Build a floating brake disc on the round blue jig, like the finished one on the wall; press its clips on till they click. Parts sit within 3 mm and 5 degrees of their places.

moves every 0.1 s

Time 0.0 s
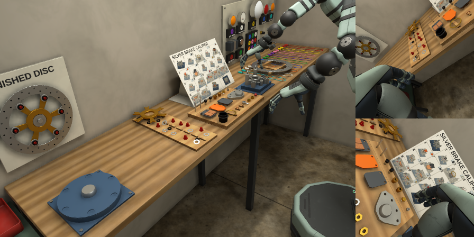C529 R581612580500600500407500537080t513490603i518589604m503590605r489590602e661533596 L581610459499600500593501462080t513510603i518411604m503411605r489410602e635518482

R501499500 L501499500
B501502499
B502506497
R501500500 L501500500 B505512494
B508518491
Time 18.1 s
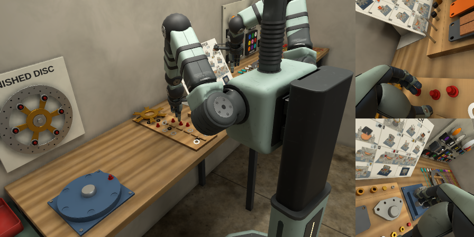C529 R553606567500600500523500597080t513490603i518589604m503590605r489590602e600524521 L484645525500600500511500401030t513482605i520439605m506439606r492466556e490536464

L506512506
L502505501501501500500
L501500499
hold
hold
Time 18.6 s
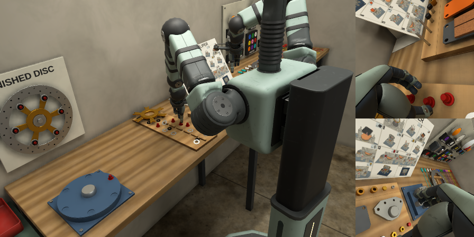C529 R553606567500600500523500597080t513490603i518589604m503590605r489590602e600524521 L486648527500600500508500400030t513482605i520439605m506439606r492466556e489539467

hold
hold
L499500498
L499499497
hold
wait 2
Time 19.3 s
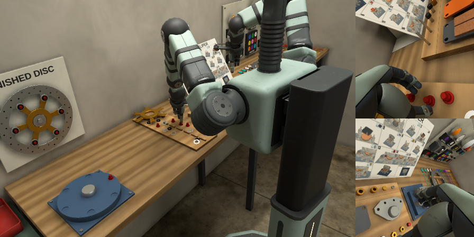C529 R553606567500600500523500597080t513490603i518589604m503590605r489590602e600524521 L486648527500600500509500400030t513482605i520439605m506439606r492466556e489539467

L499504499
L498509499
L498510499
L499508499
hold
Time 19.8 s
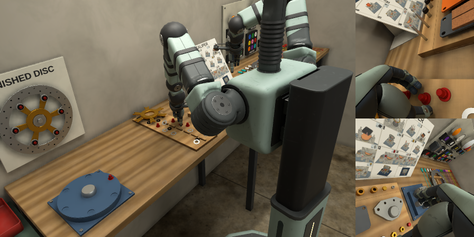C529 R553606567500600500523500597080t513490603i518589604m503590605r489590602e600524521 L485652527500600500509500400030t513482605i520439605m506439606r492466556e488542468

hold
hold
hold
Lt500497500i500501501m500502500
Lt500494500i500504501m500506500
Lt500494500i500505500
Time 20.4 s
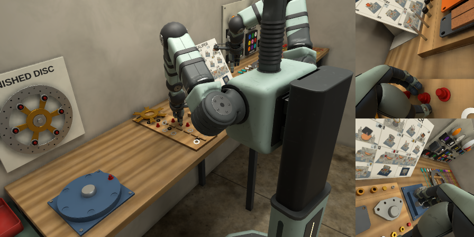C529 R553606567500600500523500597080t513490603i518589604m503590605r489590602e600524521 L485652527500600500509500400024t513479605i520441606m506443606r492466556e488542469

Lt500494500i500507500m500506500
Lt500495500i500507500m500506500
Lt500495500i500506500m500506500
Lt500495499i500507499m500506499
Lt500494499i500507499m500506499
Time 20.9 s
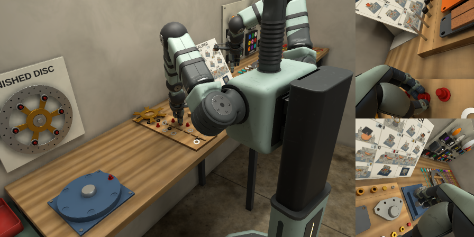C529 R553606567500600500523500597080t513490603i518589604m503590605r489590602e600524521 L485652527500600500509500400008t513471605i520450606m506451605r492466556e488542469

Li500506500m500506500
Lt500498499i500501499m499501499
Lt500496499i499501499m499501499r500500498
hold
Lt500494499i499503500m500502500r500500497
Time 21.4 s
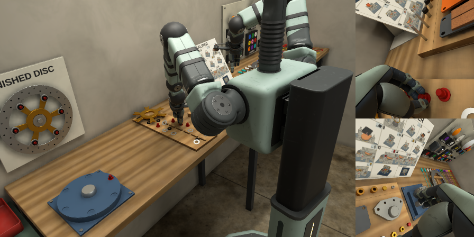C529 R553606567500600500523500597080t513490603i518589604m503590605r489590602e600524521 L485652527500600500509500400006t513471605i520452605m505453605r492466554e488542468

L500496499
L500491499
L499485499i500504499m500502499r500499498
L498480496500499500500
L489479487500495500500
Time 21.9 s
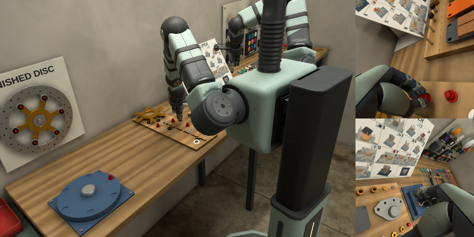C529 R553606567500600500523500597080t513490603i518589604m503590605r489590602e600524521 L484645526500600500510500400005t512470605i520452606m505453606r492465551e489538465

L479482475500491500500
L471489467500488500500
L466496462500487500500
L465500461501487500500
L466500461501486500500
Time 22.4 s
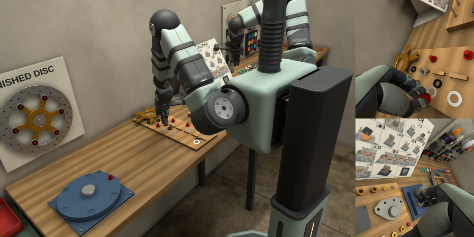C529 R553606567500600500523500597080t513490603i518589604m503590605r489590602e600524521 L466642507500600501533501406005t512470605i520452606m505453606r492465551e482531454

L466499461500486501500
L466499461500487501500
L467499461500487500500
L466499461500487500500
L466499461500487501500
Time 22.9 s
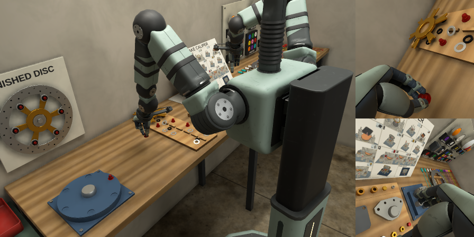C529 R553606566500600500523500597080t513490603i518589604m503590605r489590602e600524521 L446641487499600501556501417005t512470605i520452606m505453606r492465551e472529442

L466500461500486501500
L466500461500486500500t502496499i499503498
L466499462500487500500
L467499462500487501500
L467499462501486501500
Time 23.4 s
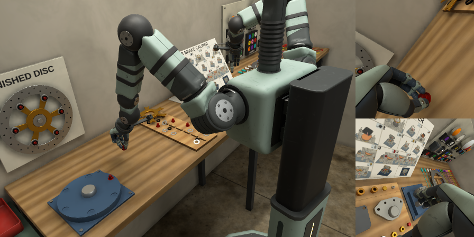C529 R553606566500600500523500597080t513490603i518589604m503590605r489590602e600524521 L427641466499600501576502434005t514470605i520452605m505453605r492465551e464529429

L466499462501486501500
L466499461500487501500
L466499461500487500500
L467500462500487500500
L470502465500488501500
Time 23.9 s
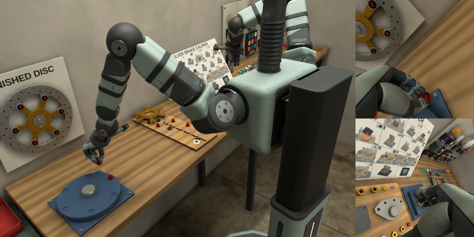C529 R553606566500600500523500597080t513490603i518589604m503590605r489590602e600524521 L407642445498600502590503456005t514470605i520452605m505453605r492465551e459532417

L474505470500489501500t500495498
L482510479500492500500
L490512488500495500500
L497508495
L501502499500499501500
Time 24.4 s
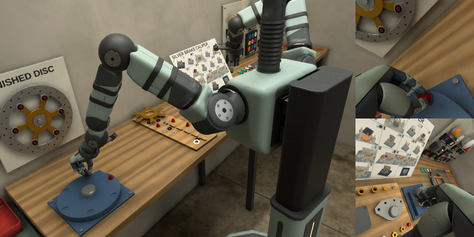C529 R553606566500600500523500597080t513490603i518589604m503590605r489590602e600524521 L399647437498600502594503466005t513470604i520452605m505453605r492465551e454537414

hold
hold
hold
hold
L501499501
L502498501
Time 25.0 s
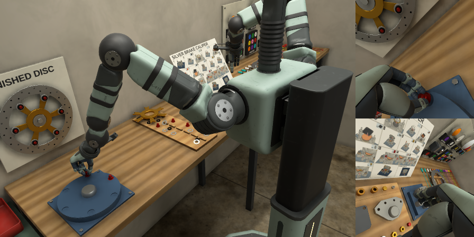C529 R553606566500600500523500597080t513490603i518589604m503590605r489590602e600524521 L399647438497600502594503466005t513470604i520452605m505453605r492465551e454537415

hold
hold
hold
L502501500498500503500
L502504500496501505500
L502505500497501503500
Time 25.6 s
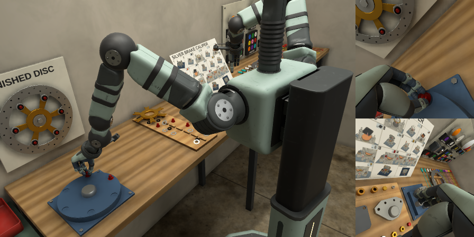C529 R553606566500600500523500597080t513490603i518589604m503590605r489590602e600524521 L400647438494600500594505466005t513470604i520452605m505453605r492465551e454538417

L502504500498500501500
hold
L501500499
hold
hold
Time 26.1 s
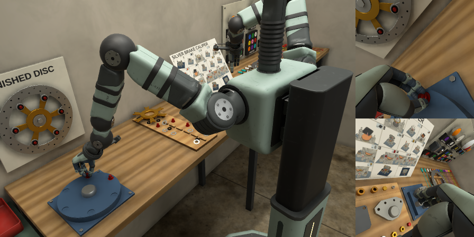C529 R553606566500600500523500597080t513490603i518589604m503590605r489590602e600524521 L400649438492600497594506465005t513470604i520452605m505453605r492465551e453538418

Lt500497499i499502499
Lt500499500i500501500m500501500
Lt500501500i500499500m500499500
hold
Lt500501500i500499500m500498500
L501499500t500501500i500499500m500498500
Lt500503500i500497500m500496500
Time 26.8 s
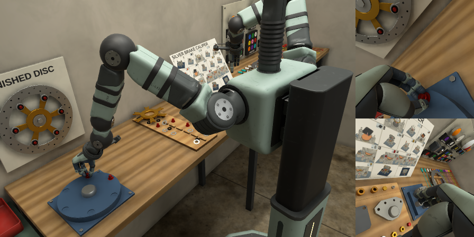C529 R553606566500600500523500597080t513490603i518589604m503590605r489590602e600524521 L400649438492600497594506465008t513472604i520451605m505452605r492465551e453538418

Lt500507500i500493500m500492500r500500501
Lt500510500i500490500m500489500r500501503
Lm500491500r500501504
Li500495500
hold
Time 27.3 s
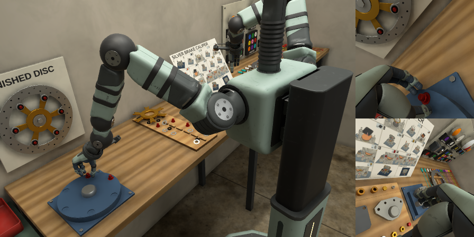C529 R553606566500600500523500597080t513490603i518589604m503590605r489590602e600524521 L400648438492600497594506465029t513482604i520440605m505440605r492466555e453538418

Lr500500501
hold
L502498500
L503491501
L505484505500502500500
L514485517500506500500
L523490529500509499500
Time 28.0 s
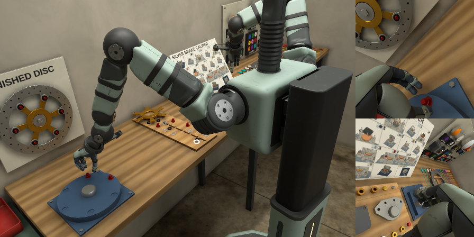C529 R553606566500600500523500597080t513490603i518589604m503590605r489590602e600524521 L403644441493600498592506461030t513482604i520440605m505439605r492466555e457534419

L528495536500511499500
L530498539500512499500
L531499540500513499500
L531500540500513499500
L531500540500512499500
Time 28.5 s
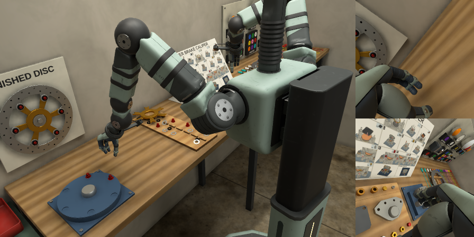C529 R553606566500600500523500597080t513490603i518589604m503590605r489590602e599524521 L419643463494600499581504441030t513482604i520440605m505439605r492466555e463531429

L530499540500512499500
L530499540500513499500
L531500540500513499500
L531500540500512499500
L530499540500512498500
